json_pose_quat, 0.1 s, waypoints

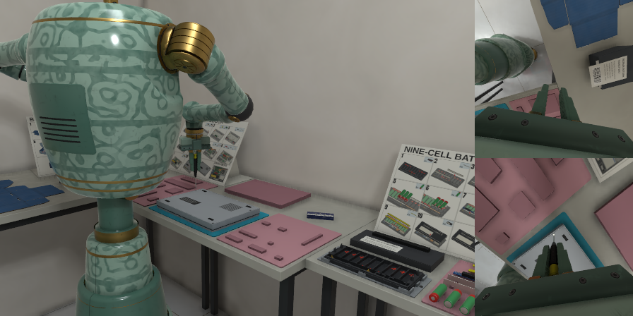R 441 -2 124, 1 -1 -100, 71 -71 1, 14. L 264 386 199, 1 0 -100, 76 64 1, 22. Base. Camera -842 -786 506, 88 42 -22, 43 -90 1
{"right": {"position": [0.441, -0.002, 0.124], "rotation": [0.005, 0.924, 0.383, 0.002], "gripper": 0.014}, "left": {"position": [0.264, 0.386, 0.199], "rotation": [0.003, 0.421, 0.907, 0.002], "gripper": 0.022}, "base": [0.000, 0.000, 0.000]}

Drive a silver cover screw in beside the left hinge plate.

{"right": {"position": [0.441, -0.001, 0.124], "rotation": [0.005, 0.925, 0.380, 0.002], "gripper": 0.000}, "left": {"rotation": [0.002, 0.421, 0.907, 0.001]}, "base": [0.000, 0.000, -0.001]}
